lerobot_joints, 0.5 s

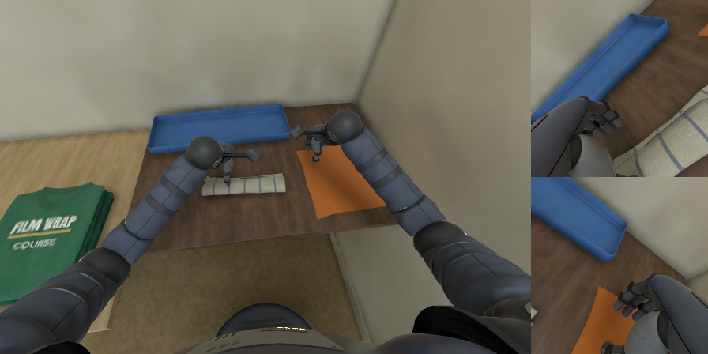R joints 34 29 -32 103 23 -84 34, 589 -196 89, 0 0 -100, 100 -1 0, 42, tips 15 18 124, 21 75 126, 4 75 126, -13 76 121, -28 78 110. L joints 33 17 -42 104 13 -87 39, 554 72 69, 0 0 -100, -100 10 0, 66, tips 15 -6 124, 21 -87 125, 4 -87 125, -13 -87 121, -27 -90 109. Torso joints 762. Base. Head -5 53. Camera 124 -7 605, 60 -5 -80, -8 -100 0
{"right_j1.pos": 34.0, "right_j2.pos": 29.0, "right_j3.pos": -31.8, "right_j4.pos": 102.6, "right_j5.pos": 22.8, "right_j6.pos": -84.4, "right_j7.pos": 34.3, "right_grip.pos": 44, "right_thumb_x.pos": 14.8, "right_thumb_y.pos": 18.2, "right_thumb_z.pos": 124.2, "right_index_x.pos": 20.9, "right_index_y.pos": 75.5, "right_index_z.pos": 125.5, "right_middle_x.pos": 3.8, "right_middle_y.pos": 75.3, "right_middle_z.pos": 125.7, "right_ring_x.pos": -12.9, "right_ring_y.pos": 75.6, "right_ring_z.pos": 121.4, "right_little_x.pos": -27.6, "right_little_y.pos": 77.8, "right_little_z.pos": 109.5, "left_j1.pos": 33.3, "left_j2.pos": 17.1, "left_j3.pos": -42.0, "left_j4.pos": 104.1, "left_j5.pos": 12.7, "left_j6.pos": -87.5, "left_j7.pos": 39.1, "left_grip.pos": 69, "left_thumb_x.pos": 14.8, "left_thumb_y.pos": -6.4, "left_thumb_z.pos": 124.4, "left_index_x.pos": 21.1, "left_index_y.pos": -87.4, "left_index_z.pos": 125.3, "left_middle_x.pos": 4.1, "left_middle_y.pos": -87.3, "left_middle_z.pos": 125.4, "left_ring_x.pos": -12.9, "left_ring_y.pos": -87.4, "left_ring_z.pos": 121.3, "left_little_x.pos": -27.4, "left_little_y.pos": -90.1, "left_little_z.pos": 108.8, "t1.pos": 762.3, "forward.pos": 0.0, "left.pos": 0.0, "turn_left.pos": 0.0, "pan.pos": -4.6, "tilt.pos": 53.3}

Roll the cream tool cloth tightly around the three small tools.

{"right_j1.pos": 33.6, "right_j2.pos": 30.5, "right_j3.pos": -30.4, "right_j4.pos": 102.7, "right_j5.pos": 23.9, "right_j6.pos": -84.0, "right_j7.pos": 33.7, "right_grip.pos": 44, "right_thumb_x.pos": 15.0, "right_thumb_y.pos": 17.9, "right_thumb_z.pos": 124.2, "right_index_x.pos": 20.9, "right_index_y.pos": 75.5, "right_index_z.pos": 125.5, "right_middle_x.pos": 3.9, "right_middle_y.pos": 75.4, "right_middle_z.pos": 125.7, "right_ring_x.pos": -12.8, "right_ring_y.pos": 75.7, "right_ring_z.pos": 121.4, "right_little_x.pos": -27.5, "right_little_y.pos": 78.0, "right_little_z.pos": 109.5, "left_j1.pos": 33.8, "left_j2.pos": 12.1, "left_j3.pos": -45.7, "left_j4.pos": 103.5, "left_j5.pos": 8.8, "left_j6.pos": -90.0, "left_j7.pos": 41.9, "left_grip.pos": 69, "left_thumb_x.pos": 14.9, "left_thumb_y.pos": -7.2, "left_thumb_z.pos": 124.4, "left_index_x.pos": 21.1, "left_index_y.pos": -87.7, "left_index_z.pos": 125.2, "left_middle_x.pos": 4.2, "left_middle_y.pos": -87.5, "left_middle_z.pos": 125.4, "left_ring_x.pos": -12.8, "left_ring_y.pos": -86.9, "left_ring_z.pos": 122.0, "left_little_x.pos": -27.2, "left_little_y.pos": -90.1, "left_little_z.pos": 108.8, "t1.pos": 762.5, "forward.pos": 0.0, "left.pos": 0.0, "turn_left.pos": 0.0, "pan.pos": -4.6, "tilt.pos": 53.3}
